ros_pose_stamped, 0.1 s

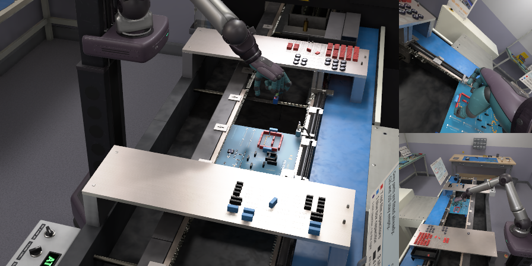R 623 -260 270, 6 1 -100, 100 -4 6, 41, tips 15 3 124, 16 76 108, 7 43 74, -10 40 66, -21 40 59. Base. Camera 823 -1840 1196, -22 79 -57, 96 27 1
pose: {position: {x: 0.6232, y: -0.2603, z: 0.2698}, orientation: {x: 0.719, y: 0.694, z: 0.024, w: 0.019}}
gripper: {position: 0.0412}
thumb: {thumb_x: 0.0153, thumb_y: 0.0034, thumb_z: 0.1245}
index: {index_x: 0.0161, index_y: 0.0757, index_z: 0.1079}
middle: {middle_x: 0.0065, middle_y: 0.0434, middle_z: 0.0745}
ring: {ring_x: -0.0097, ring_y: 0.0397, ring_z: 0.0660}
little: {little_x: -0.0211, little_y: 0.0395, little_z: 0.0591}
base: {forward: 0.0000, left: 0.0000, turn_left: 0.000}

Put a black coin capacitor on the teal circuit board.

pose: {position: {x: 0.6312, y: -0.2007, z: 0.2911}, orientation: {x: 0.717, y: 0.696, z: 0.022, w: 0.016}}
gripper: {position: 0.0301}
thumb: {thumb_x: 0.0158, thumb_y: 0.0126, thumb_z: 0.1125}
index: {index_x: 0.0171, index_y: 0.0693, index_z: 0.1077}
ring: {ring_x: -0.0097, ring_y: 0.0395, ring_z: 0.0655}
little: {little_x: -0.0209, little_y: 0.0394, little_z: 0.0592}
